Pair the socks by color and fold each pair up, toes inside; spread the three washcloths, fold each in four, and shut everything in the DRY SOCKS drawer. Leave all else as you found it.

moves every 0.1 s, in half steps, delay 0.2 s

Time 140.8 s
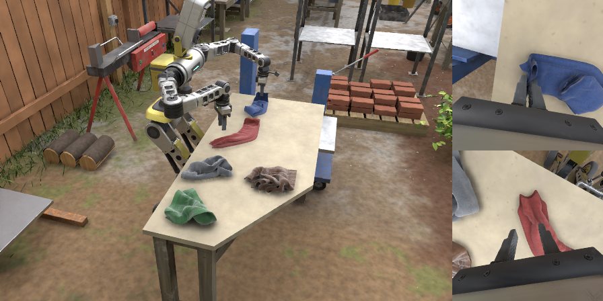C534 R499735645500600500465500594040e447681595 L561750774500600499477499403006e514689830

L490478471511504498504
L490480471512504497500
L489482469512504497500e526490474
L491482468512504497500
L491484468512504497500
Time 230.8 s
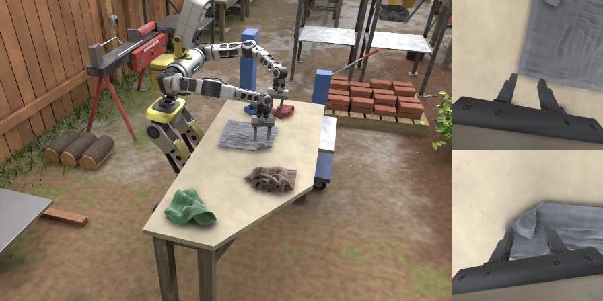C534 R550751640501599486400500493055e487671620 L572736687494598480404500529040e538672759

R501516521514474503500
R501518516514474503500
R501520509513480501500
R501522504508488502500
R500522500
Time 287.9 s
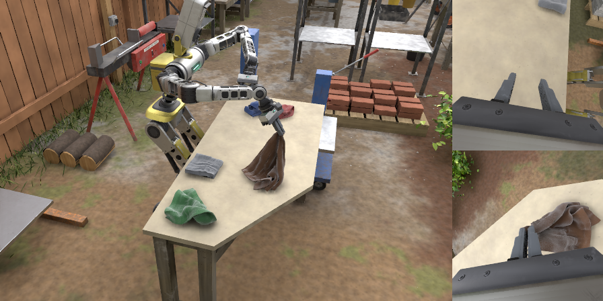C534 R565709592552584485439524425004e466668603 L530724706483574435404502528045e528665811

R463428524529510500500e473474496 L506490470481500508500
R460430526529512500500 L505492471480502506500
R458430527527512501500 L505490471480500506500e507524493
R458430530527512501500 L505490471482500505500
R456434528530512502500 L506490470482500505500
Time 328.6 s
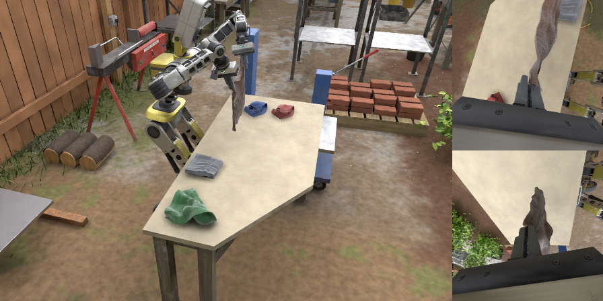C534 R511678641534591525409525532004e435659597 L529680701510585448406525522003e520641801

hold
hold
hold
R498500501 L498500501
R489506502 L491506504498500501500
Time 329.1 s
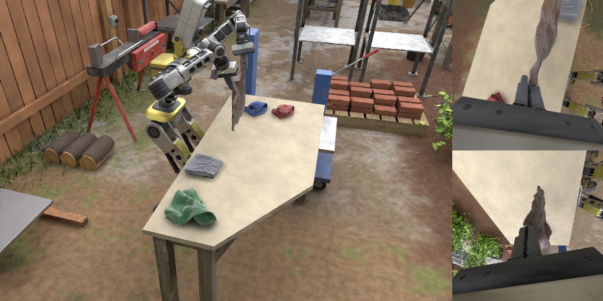C534 R511678641534591525409525532004e435659597 L529680701510585448406525522003e520641801

R476512504 L478514507497502502500
R464520507 L466522510495502503500
R455526508 L458528513493502504500
R455528508 L456532512493502504500
R458530509 L456532512494502506500e494510523
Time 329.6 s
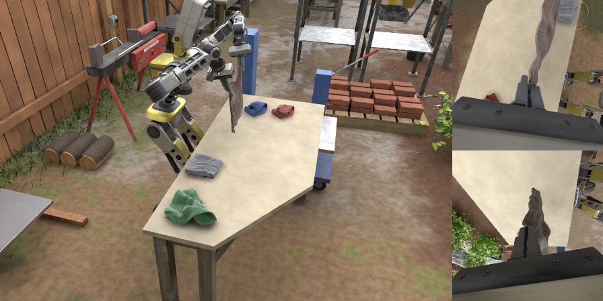C534 R505682642534591525409526532004e431662596 L523683703508584446405524522003e520642804

R458532509502500503500 L457534514494502509500e493510522
R459534510502498506500 L458534513494502509500
R462536511502498506500 L463534512495504508500
R468538509502500506500 L468536509495504508500
R483536504 L482536505
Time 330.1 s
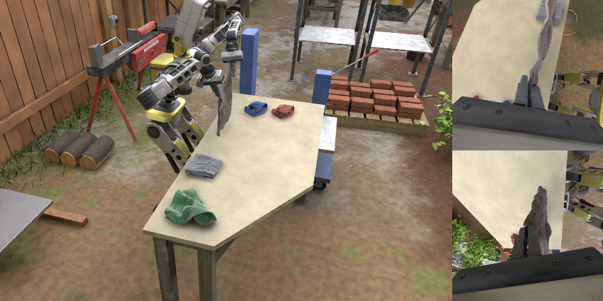C534 R494690645532591526408523531004e422670595 L512692706502581441404519522003e519646810

R500536500 L496536501
R512536497499500498500 L511536498
R522536493499500496500 L520534494499500503500
R529534490498502494500 L528532491e511510491
R536532489497502492500 L534530490501498502500
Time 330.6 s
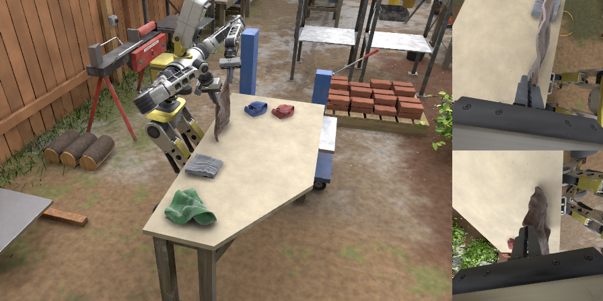C534 R493700645531591526408522531004e418675595 L510702707499580440404516523003e521650811

R542530487497502492500 L541528490504498502500
R548530485497502492500 L546528487504496502500
R549532487 L546532487505496504500
R548536485499500496500e523488499 L546536487505496504500
R548542485 L546540487505496504500
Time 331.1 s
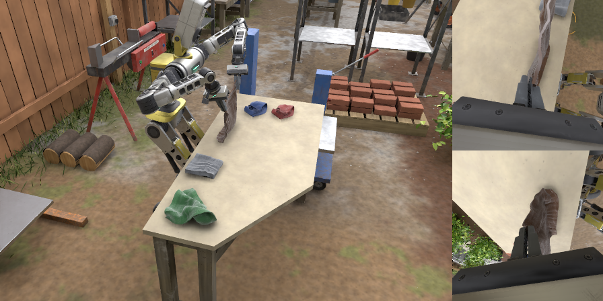C534 R503709642537590524410529532004e421675594 L520710704498581441403513521003e525653808

R548544485 L546544487505498504500
R548546485 L548546485506498506500
R548546485 L548546485506496506500e520518468
R548548485 L546546487508496505500
R546548487499500503500 L544546488507496503500
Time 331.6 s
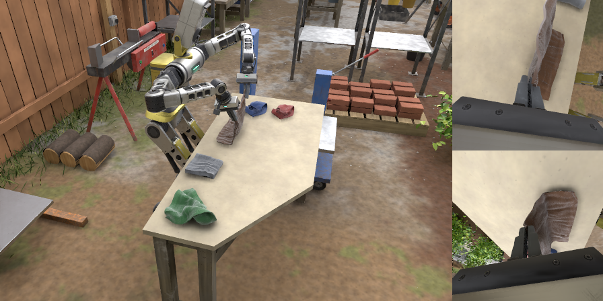C534 R516721638538589524410530532004e429673594 L533722700496584446402507519003e531659801

R546548487502500506500 L544548488505496504500
R544548488502500506500 L544548488505496504500
R543548486501500504500 L544548488508498505500
R543548486501500504500 L542546487508498505500
R543546486503500505500 L542544487506496506500e512524463
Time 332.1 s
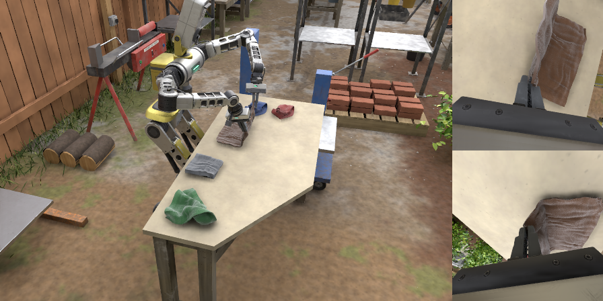C534 R529734635534591525409526532004e442673594 L545735696494587451401503516003e535666793

R542544487503500505500 L542544487505496504500
R542542487501498504500 L543542489505496504500
R544540488501498504500e553508518 L543540489505496504500
R543538489502500506500 L540538488506496506500
R540538488502500506500 L537538488506496506500
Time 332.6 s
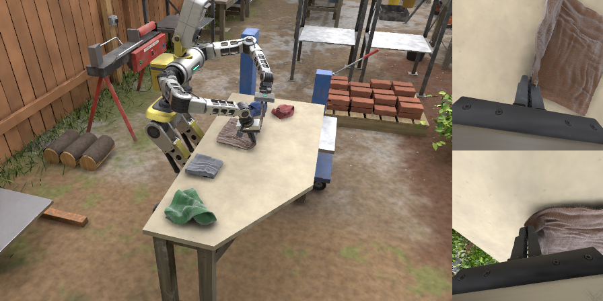C534 R540746631530592527407521531004e456676597 L556746693491589455401497514003e539674783

R534534490501500504500 L534532490505496504500
R531530489501500504500 L531528492504498502500
R528526491501498504500 L526524492502498503500
R524524494501498504500 L523522492
R518518495502500503500 L518516495503498501500
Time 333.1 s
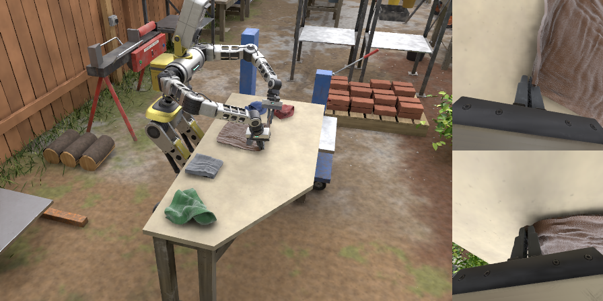C534 R550755628525593528406516531004e468681603 L566755690489591459401493511003e540682774

R512512497 L511510498
R505506497 L504504499
L500502500
R500500500
hold
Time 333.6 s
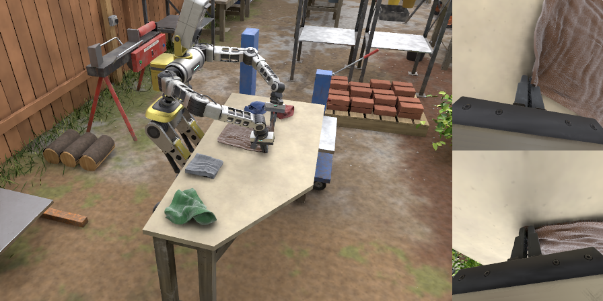C534 R554759627523593529406514531004e473684606 L569759689489591460401492510003e540686770

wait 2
R502500499500500500532 L504500499500500500533
R504500499 L506500498
R508500497 L509500499
R511500498 L511500498
R512498497498500501500 L515498497
R514498496 L519498497499500498500e498498489
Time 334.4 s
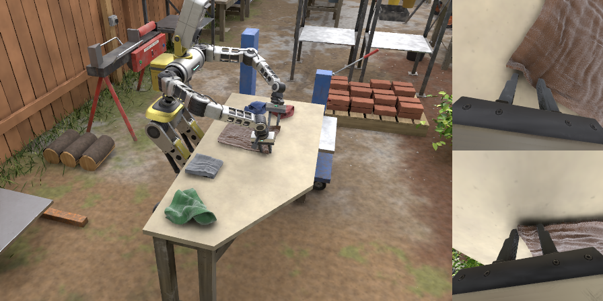C534 R555759627523593529406514530036e474685606 L571759689489591460401492510036e540686769

R516496495498500504500 L523496495499502496500
R516494495496500505500 L524494494499504491500
R516490495496500505500 L524492494499504491500
R513486494494500506500 L524488494499504491500
R509482496494498506500 L518484491500504493500
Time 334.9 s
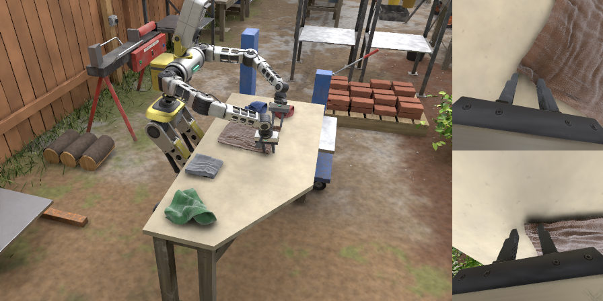C534 R559758626520594527405512530036e478685610 L576758688491591460401496512036e539687765

R505478497493496507500 L511478491499504496500
R503472498491496508500 L509470492499506498500
R503464501491496508500 L505466492500506500500
R501466502494496506500 L503468493500504500500
R500474500496498505500 L500474493500504500500
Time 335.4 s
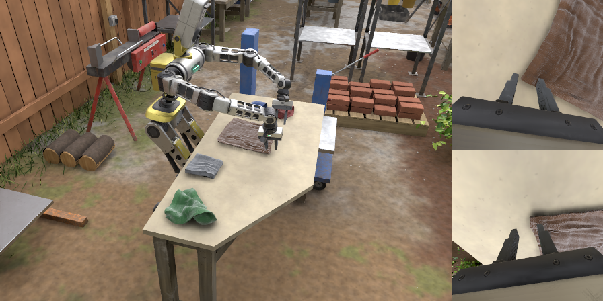C534 R561752625513597521404507527036e483682614 L580752686493591460401500516036e539685762

L501486497
R500496500 L500496500
hold
hold
R495510503498502504500 L496510498499504503500
R491522508495506508500 L492520498498510504500
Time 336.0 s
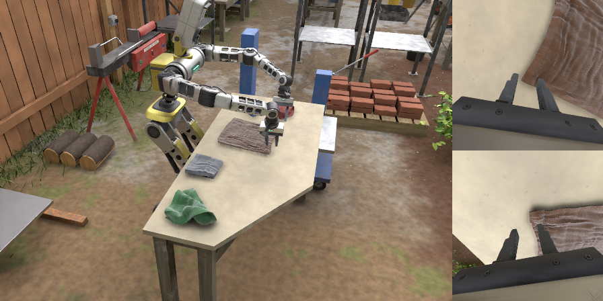C534 R561747625510598519403505526036e485679616 L580747685492591460402500519036e539683761

R485534514494508513500 L488530496497518507500
R483538514494510516500 L488534496497522509500
R486538512494512516500 L487534494497522509500
R490532507494512513500 L492528498497518507500
R495524503 L494524499498510504500
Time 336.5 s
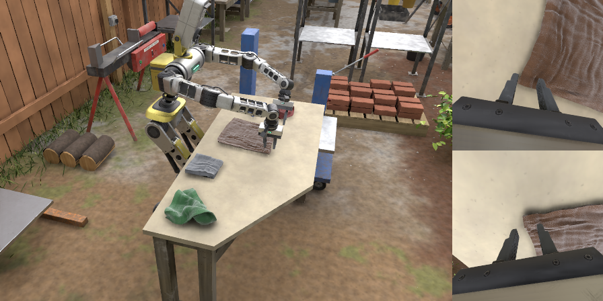C534 R558753627503599515405498531036e487681618 L578753684483590460405496530036e538689757

R498522501 L500522500
R500518500 L500518500
R500514500500500500500 L500514500
R500510500 L500510500
L500508500
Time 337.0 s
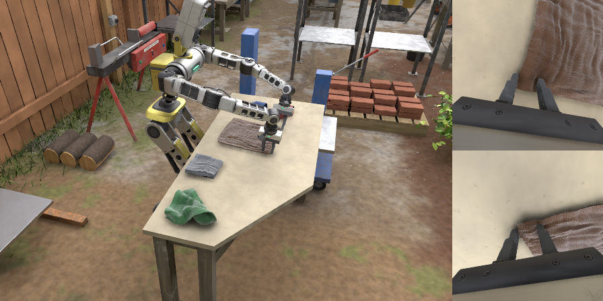C534 R557760628497599512407493536036e489684621 L577759684477589460408493538036e535695751

R500504500
L500508500
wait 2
R498504501500500500494 L498508501502500499494
R495504503 L495508503
R494504502500500500494 L492508503501500502494
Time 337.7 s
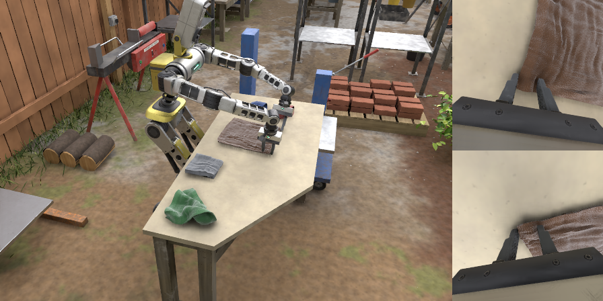C534 R557761628498599512407493536036e489685621 L577760684477589460408493538036e535695751

R494504502 L492508503
R494504502501500502494 L491508504501500502494
R492504503 L491508504e505492508
R492506503500500500494 L491508504501502502494
R492504503 L491508504
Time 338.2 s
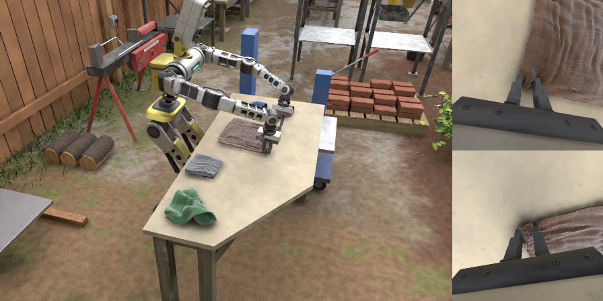C534 R555761629497599512407493536020e488684620 L575760684478589459408494538020e536695754

R492506503500500500495 L492508503501500502495
R492506503 L493508504
R494506502501500502497 L493506504503500501497
L493506504
L497508502501500502497
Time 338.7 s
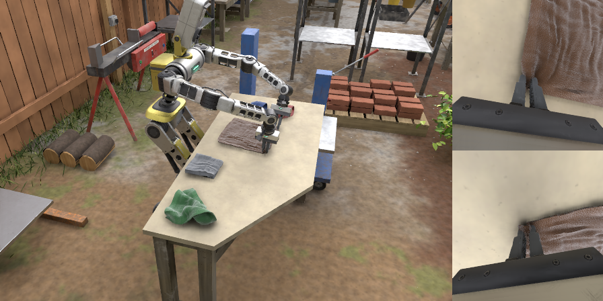C534 R554761629498599512407494536005e487683618 L574760685477589459408494538006e537693756

hold
R497506499500500500497
hold
hold
R497498502500500500504 L497500502502500499504
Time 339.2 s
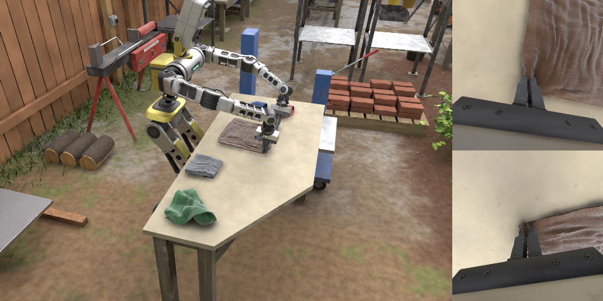C534 R554761629498599512407493536004e487683618 L573760685477589460408493538004e537693757

R494488502 L495490503
R491474504499500498500 L491476504501498497500
R484462505498500497500e479460483 L486462507499498496500
R479456509497500495500e474456479 L479456511498498494500
R473456513497500492500 L474454512497498492500
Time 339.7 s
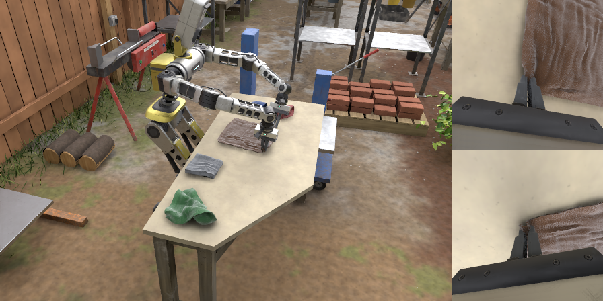C534 R552757630499599512407494536004e485681616 L572756685479589460408495538004e538691760

R465456516496500491500 L467454515497498492500
R457454519496500491500 L457456519498498489500
R454456521498500489500 L452456522498496489500
R450458523497500488500 L450458523498496489500e492446553
R448462522495500489500 L449462524497498488500
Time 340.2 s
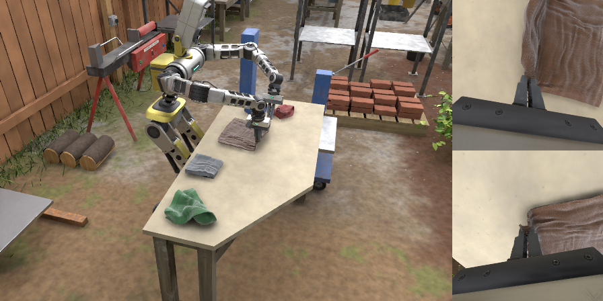C534 R543745634507599508407503537004e475670609 L563744690487590458407503536004e540680774

R446464523494500487500 L445464526498498487500
R444474524494500487500 L443474526498496487500
R443486526496500486500 L443486526497496485500
R443502526496500486500e456494484 L444504527497496485500e485466529
R441516527496500486500e462502486 L444516527498496487500e487472520
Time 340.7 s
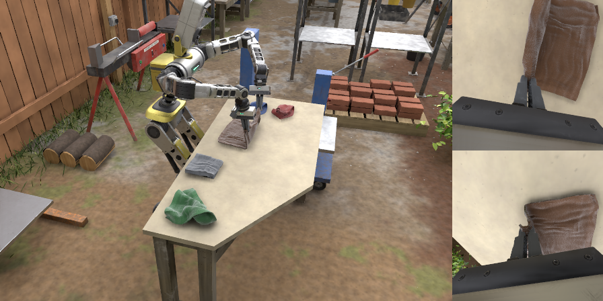C534 R528736640519598504408517536004e460663602 L549735696500590456407516532004e537667788

R443528526494500487500e467524483 L443526526497496488500e492484513
R446534523495500489500e472536483 L446532523497496488500
R452534522495500489500 L452536522497498488500
R457536521496500491500e486534490 L457538521500498488500
R462538518496500491500e489540490 L462538518498496489500
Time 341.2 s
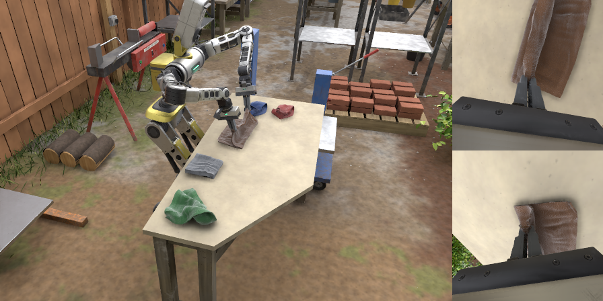C534 R513742647531595499411529535004e450667597 L534741703512588453408528528004e534661793

R464540514496500491500e489538490 L465538516498496489500
R470536513497500492500 L473536513499498491500
R476534511498500494500 L479534511498498494500
R481534508498500494500e495536496 L482532509498498494500
R487532506e499536498 L486530507
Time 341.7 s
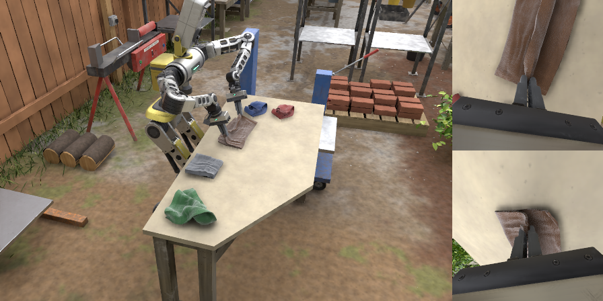C534 R504752651539592496414537534004e448676595 L524751708521585453411536526004e536671794

R492524503498500497500 L491524504499500496500
R497516502 L497518502
hold
L500502500
R500502500
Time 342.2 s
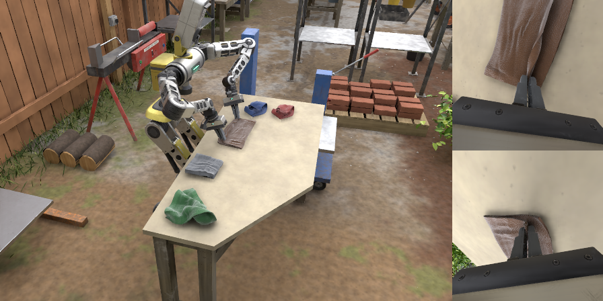C534 R501758653541591495415540534004e448683595 L521757709524584452412540525004e537679793

hold
R500500500
hold
R500500500500500500525 L500500500500500500526
R496500501501500502500 L498500501501500502500
R494500502502500503500 L494500502502500506500
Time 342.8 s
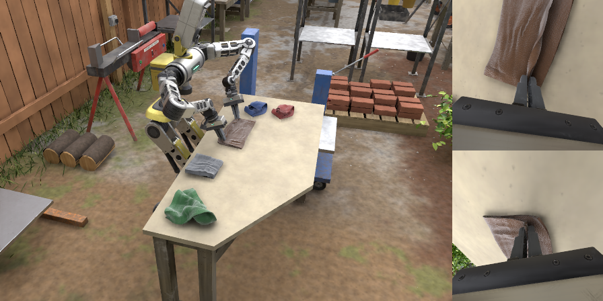C534 R501758653541591495415540534004e448683595 L521757709524584452412540525004e537679793

R489500505503500508500 L488500503503502508500
R484498505503500512500 L484498505504502509500
R479498509505498516500 L481498508504502514500
R475498509507498517500 L477498508507504517500
R473498510509500521500 L473498510509504521500
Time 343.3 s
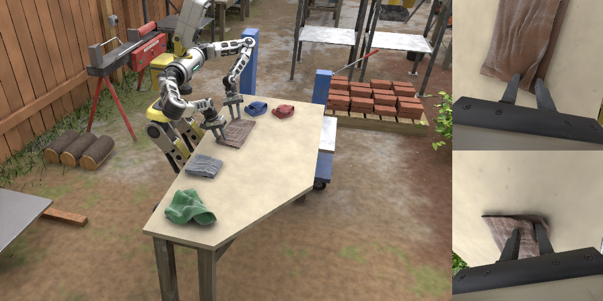C534 R499758653536593497413535534029e448682595 L519757710519586454410534527030e537678793

R472496511508500523500 L472496511510506522500
R473490510508498523500 L473492510510504522500
R477482508508498519500 L477484508508504519500
R484472505507500514500 L484472505505504516500e493482512
R491464504505500511500 L492464503503502512500e492482517
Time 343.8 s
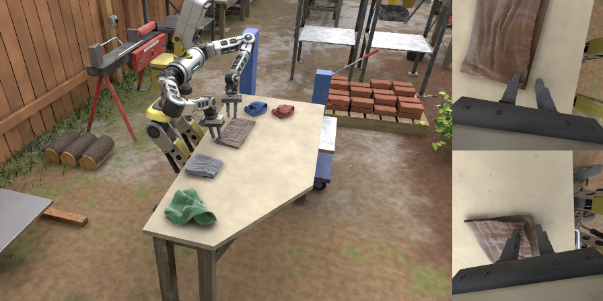C534 R492757656518598504408515535029e447680595 L512756712501592460406515532030e536671793

R504458499503500508500 L504458499503502508500e490474514
R513456494501500504500e499474503 L511454495
R516460495 L516460495501500502500
R516470495499500503500 L516468495501500502500
R509484496 L509484496
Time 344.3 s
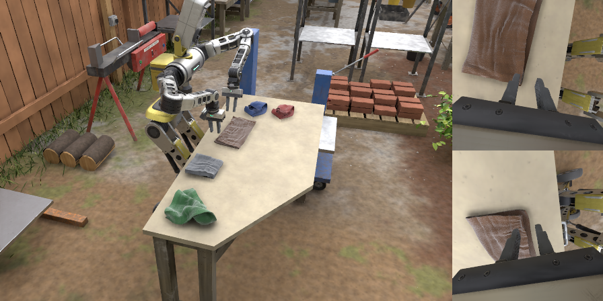C534 R491747656509599508407505535029e446675595 L511746713491592463406505534030e534664796

hold
hold
hold
hold
R504500502500492500540 L507498500501500502514
R506500506500482500540 L517496501
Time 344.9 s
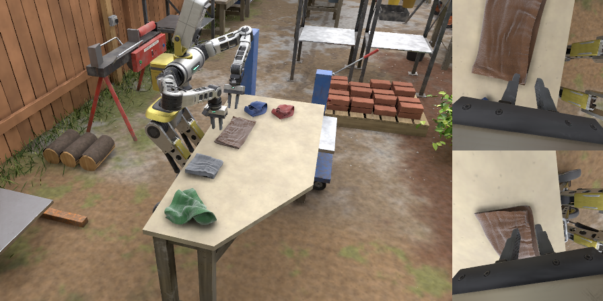C534 R493743656507599508407504535029e446672595 L513742712491593463406504534030e533662797

R510502508497472499540 L527492501498498501500
R514502510497466499540 L532490501498498501500
R516502513497462499540 L535490499499500503500
R516502513497462499540 L537490498499500503500
R519502514497462499530e536490515 L536490500499498503500
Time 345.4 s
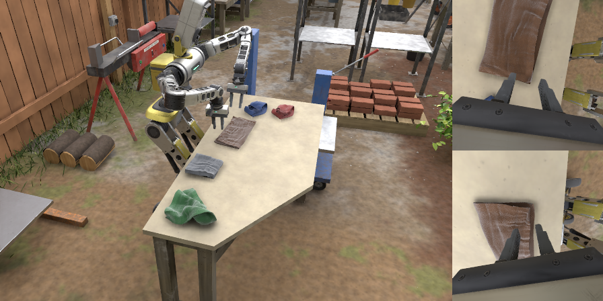C534 R495743657506600508402505517044e450672596 L518741712490592463406503534044e533663799

R520502516497462499500e536488515 L534490501
R520502516497462499500 L536490500499498503500
R520502516497464499500 L536490500
R522504515496464501500 L536492500
R523504516496462501500 L536492500499500503500
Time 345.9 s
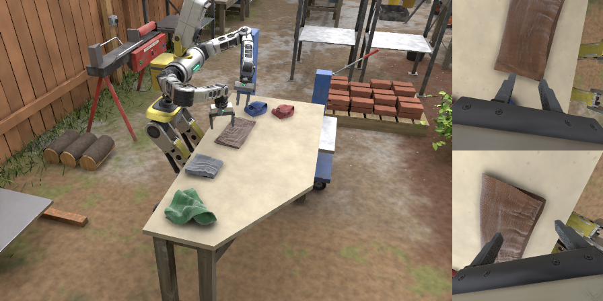C534 R500744661504600507402505481099e459670600 L528738712488592463406501533044e532665801

R521504517497462499500 L535490499499498503500e501500497
R522506519497462499500 L535490499499498503500e501496497
R528508520497462499500 L533490500
R531510522498462501500 L536490500
R534516526498462501500 L536490500499498503500
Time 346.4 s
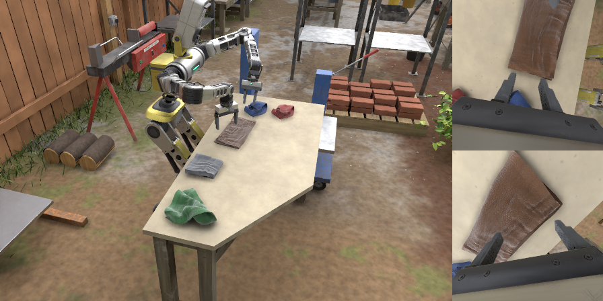C534 R506745666502600504414504448099e469670604 L538735712486591462405499532044e532665801

R536520529497462499500 L535490499
R536522529497464499500 L533492500
R533524524497464499500e539506534 L533492500501498502500
R525528520497462499500 L533490500499498503500
R519528514497464499500 L533490500
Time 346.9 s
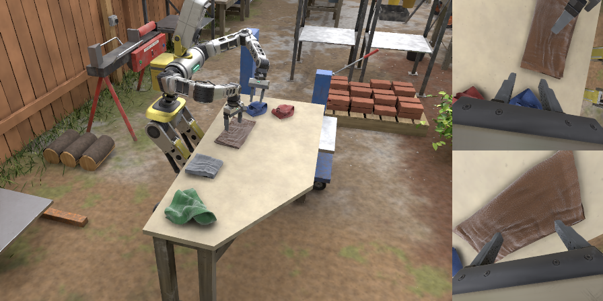C534 R515749673500600502438502422099e480672612 L547733712485591461405497531044e533667800

R510532508497476499500 L532492501499500503500
R504534502499488498500 L529492500
R500530500 L523494499
R499522498 L516496499500498500500
R500512500 L510498501
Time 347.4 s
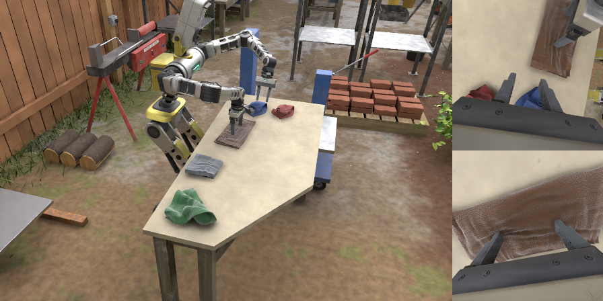C534 R519757676500600500460500408099e486676618 L556730712483591461405495530044e534668798

R500506500
L502500499
hold
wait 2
R502506499500506500500
R503506498500512500500
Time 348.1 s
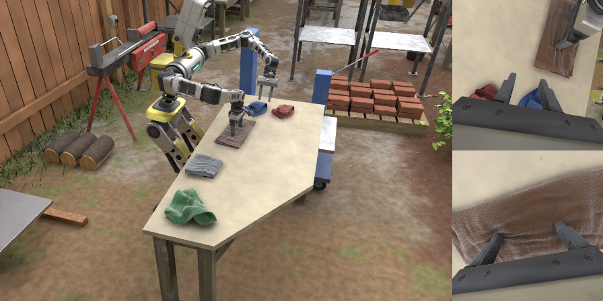C534 R519760676500600500460500408099e487677618 L558730712483591461405495529044e535668797

R506504498500520500500
R508506497501526502500
R508506497501530502500
R508504497500530500500
R508506497500530500500
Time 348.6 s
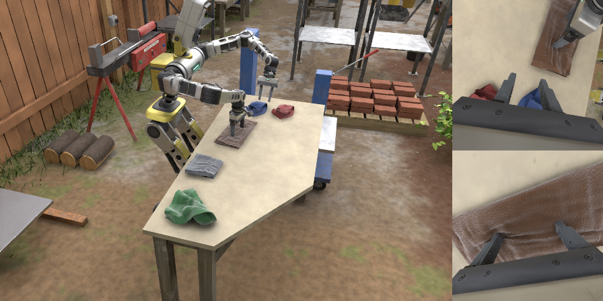C534 R520760676500600500449500414099e487678618 L558730712483591461405495529044e535668797

R509506499500530500500
R507504500500530500500
R506506498500528500500
R508506497500528500500
R508504497500530500500e502496503
